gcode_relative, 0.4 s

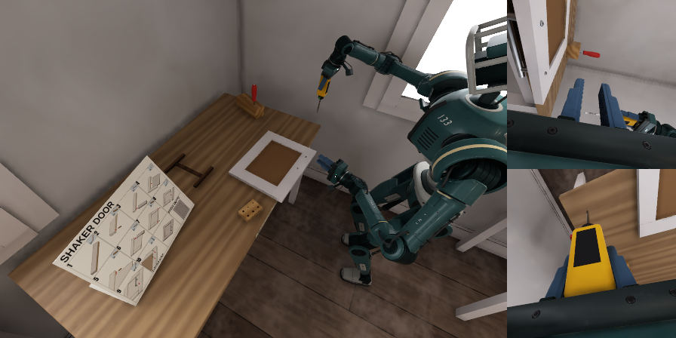R 526 -303 1093, 21 -7 -97, 31 95 0, 42. L 447 18 906, 86 -51 3, -4 1 100, 22. Base. Camera 509 856 1719, 20 -63 -75, -95 -32 2

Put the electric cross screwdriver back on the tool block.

T1 G91 G1 X0.4 Y-0.8 Z35.3 A0.0 B0.0 C0.0 S31.9
T2 G91 G1 X-0.3 Y0.9 Z36.4
